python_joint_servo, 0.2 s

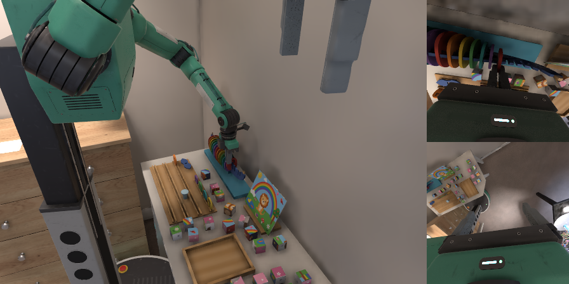R joints 141 -11 104 98 41 84 102, 419 -551 800, 0 0 -100, 0 -100 0, 110. L joints 47 45 -94 92 54 -59 74, 466 260 117, 0 0 -100, 25 -97 0, 5. Torso joints 921. Base. Camera 292 -847 889, 8 85 -52, 99 -11 -2
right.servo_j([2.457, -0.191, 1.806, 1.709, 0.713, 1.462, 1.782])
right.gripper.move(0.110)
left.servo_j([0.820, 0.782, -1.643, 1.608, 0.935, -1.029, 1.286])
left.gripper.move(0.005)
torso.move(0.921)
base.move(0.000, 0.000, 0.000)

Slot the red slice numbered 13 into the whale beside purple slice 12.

right.servo_j([2.456, -0.192, 1.807, 1.708, 0.713, 1.463, 1.783])
left.servo_j([0.804, 0.761, -1.644, 1.562, 0.945, -1.011, 1.265])
left.gripper.move(0.000)
